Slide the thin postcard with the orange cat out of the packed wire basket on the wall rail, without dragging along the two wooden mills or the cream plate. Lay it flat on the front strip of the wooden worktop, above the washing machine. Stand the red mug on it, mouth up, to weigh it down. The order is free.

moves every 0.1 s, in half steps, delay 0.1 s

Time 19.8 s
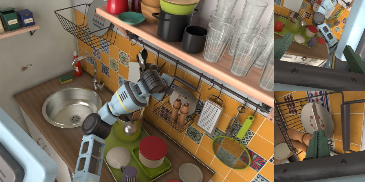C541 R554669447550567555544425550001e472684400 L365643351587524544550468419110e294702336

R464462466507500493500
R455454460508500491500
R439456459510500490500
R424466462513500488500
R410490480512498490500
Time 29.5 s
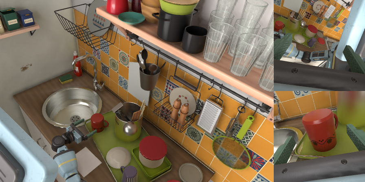C541 R448767470566510575575500434110e452768364 L365643351587524544550468419110e294702336

R526512532
R525508529
R525506529
R525506527
R523506527
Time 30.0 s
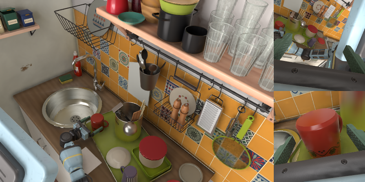C541 R455771479565511575575500434110e454764370 L365643351587524544550468419110e294702336

R520506524e512486521
R515504519
R508502510
hold
hold
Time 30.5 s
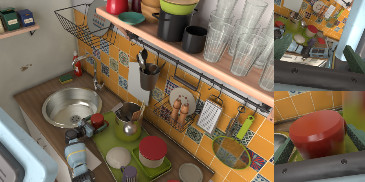C541 R460772485565511575575500434110e457761375 L365643351587524544550468419110e294702337

R500500498500500500460
R500500500500500500460
R500500500500500500460
R500498500500500500460
R500500500500500500490
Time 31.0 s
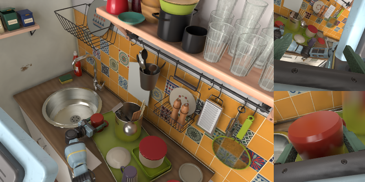C541 R460772485565511575575500434083e457761374 L365643351587524544550468419110e294702337

R500500500500500500490
R500500500500500500490
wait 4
R500490500
R500478500
R498464498503504496500
R497458495505508493500
R492450488506510489500
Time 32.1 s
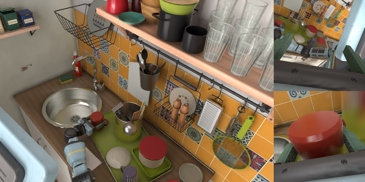C541 R460767485567509574574500433083e456761375 L365643351587524544550468419110e294702337

R489446482505512483500
R482448470500514478500
R474448458495516475500
R466454446489514473500e486504489
R462464437485512473500e489514482
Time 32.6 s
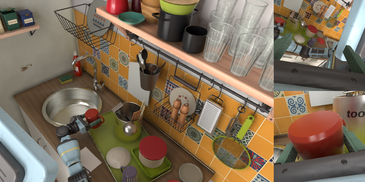C541 R455753477576495565564486424083e452760375 L365643351587524544550468419110e294702337

R457478428479510471500e490526469
R459488420475508475500e490532459
R462490413472504476500e496536450
R467494408472504476500e501536445
R478502404470504476500e506540442
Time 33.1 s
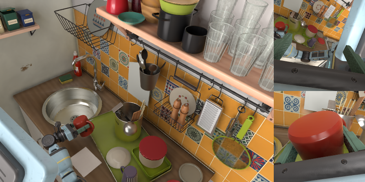C541 R445747458578490561553458426083e449767366 L365643351587524544550468419110e294702336

R491502404470504476500e512540439
R502506407470504476500e520538439
R510508408470504476500e527534438
R518512420470504476500e523532435
R523514435470504476500e510526429
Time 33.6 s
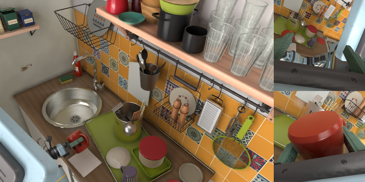C541 R443749429578490561535426442083e454777349 L365643351587524544550468419110e294702336

R522512453470504476500e507518442
R516506471468506475500
R509506485459506469500
R503502495451506462500
R500500500436508451500
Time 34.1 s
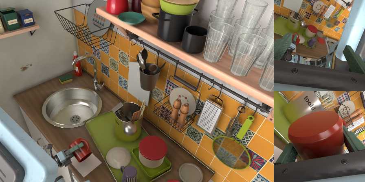C541 R447751420578490561510405471083e456781336 L365643351587524544550468419110e294702336

R500498500426510442500e495500497
R500498500420510439500
R500498500417510436500
R500500500415510434500e493500493
R498500500417508436500
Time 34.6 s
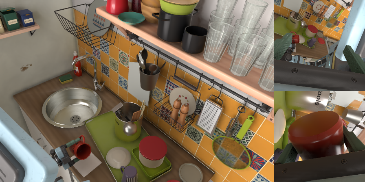C541 R447751420579490561462414535083e453781334 L365643351587524544550468419110e294702336

R500500500426508442500
R500502498435508450500e496500497
R502512498449506461500e511502504
R505524497465504473500e516504499
R507540497476502479500e515506487
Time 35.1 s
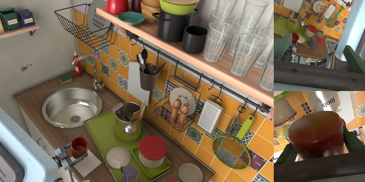C541 R447753420578490561438484577083e453782332 L365643351587524544550468419110e294702336

R504548499481498484500e507506475
R504550501489496492500e507504475
R504548503496496497500e511502486
R503542505500496500500
R503532505
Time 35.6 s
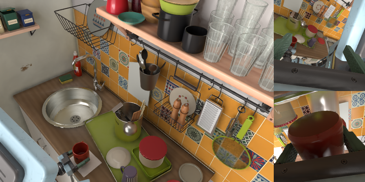C541 R449765420576489564436500577083e456783328 L365643351587524544550468419110e294702336

R502522502500498500500
R502514500
R502506500
hold
hold
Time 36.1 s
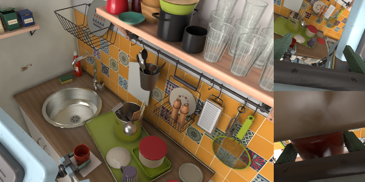C541 R449771421575490565434500575083e458783327 L365643351587524544550468419110e294702336

hold
R500506500
R502516500
R502518502
R502514502
R500510500
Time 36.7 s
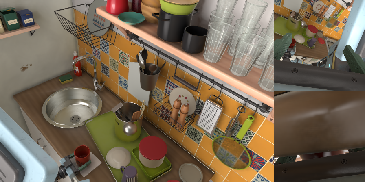C541 R449774421575490565434500575083e458783327 L365643351587524544550468419110e294702336

R500510500
hold
R500504500
hold
hold
R500508500498500502527
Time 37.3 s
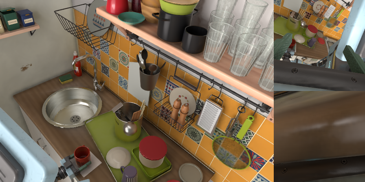C541 R449775421575489565434500575083e458783327 L365643351587524544550468419110e294702336

R502510500
hold
R498500498
R489496492
R481494484e495500497
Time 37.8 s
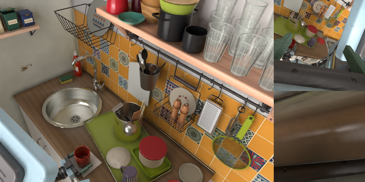C541 R450777421575490565434500575110e458783327 L365643351587524544550468419110e294702336

R469492471e501500504
R458488465e502500511
R453476468498500502500e491498515
R452464476495500505500e480494516
R453448491494500509500e472490529
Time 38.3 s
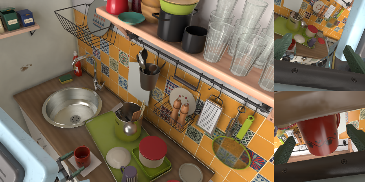C541 R440773414575491565434500575110e457783328 L365643351587524544550468419110e294702337

R455436501492500509500e467486540
R458436506492500509500e465484544
R462438507492500509500e465482544
R473454505495500507500e471484531
R483470503497500504500e478488516
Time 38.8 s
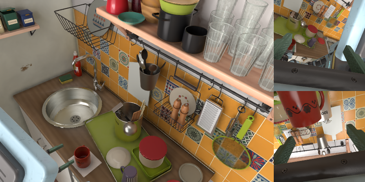C541 R427756413575502566434500575110e448779338 L365643351587524544550468419110e294702337

R491486502498500502500e489494506
hold
hold
hold
R498492502500500502500e500498510
R493484505497500504500e494492519
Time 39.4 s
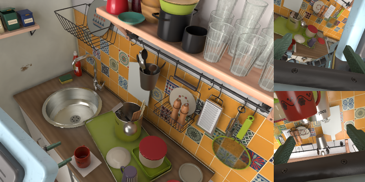C541 R426753414575504565434500576110e445778340 L365643351587524544550468419110e294702336

R488470510495500507500e481486523
R481458513492500509500e471478531
R479454514492500511500e471472541
R479456514492500511500e472472539
R486468509493500507500e475478525
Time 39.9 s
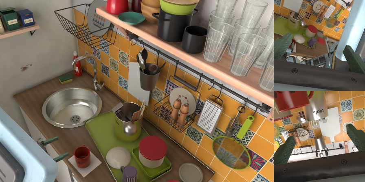C541 R422744416575513565434500576110e440773348 L365643351587524544550468419110e294702336

R491480506495500503500
R495488503
hold
hold
hold
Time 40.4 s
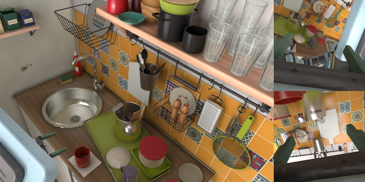C541 R420739418574518564435501576110e436770352 L365643351587524544550468419110e294702337

hold
hold
hold
hold
hold
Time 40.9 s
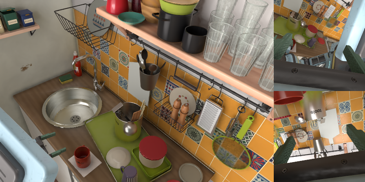C541 R420739418574518564435500576110e436770352 L365643351587524544550468419110e294702337

hold
hold
hold
hold
hold
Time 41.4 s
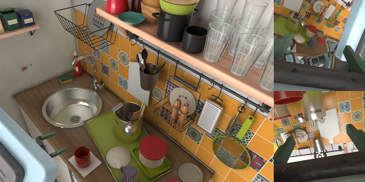C541 R420739418574518564435500576110e436770352 L365643351587524544550468419110e294702337

done
